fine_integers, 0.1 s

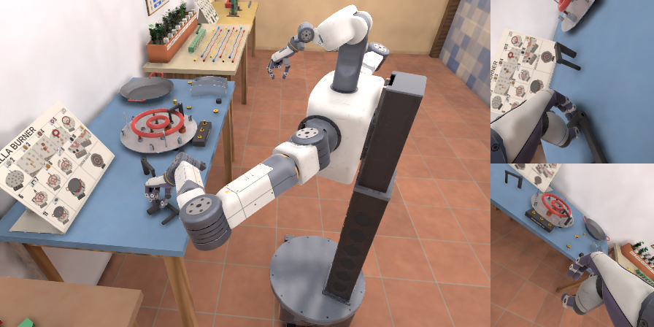R 420 -410 219, 0 0 -100, 94 34 0, 34, tips 15 22 124, 24 71 125, 6 71 125, -10 40 66, -22 40 60. L 541 360 18, 8 37 -93, -98 19 -1, 14, tips 14 -31 124, 23 -61 125, 6 -60 124, -10 -40 61, -21 -40 56. Base. Camera -90 903 819, 36 -69 -63, -89 -46 -1
41992,-41032,21909,17976,25754,48,3447,1503,2178,12403,2380,7118,12533,605,7132,12541,-968,4036,6562,-2156,3952,5968,54120,35999,1793,-17919,21723,3417,1449,1450,-3130,12359,2320,-6121,12523,593,-6038,12431,-953,-4022,6142,-2105,-3953,5578,0,0,0

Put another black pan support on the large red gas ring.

42009,-40999,21916,17976,25756,35,3437,1494,2200,12448,2358,7177,12548,607,7212,12537,-969,4036,6566,-2163,3960,5948,54127,36050,1680,-17921,21732,3429,0,1708,-5323,11524,2150,-4933,12090,538,-5057,11977,-952,-4015,5845,-2080,-3933,5434,2,-3,0
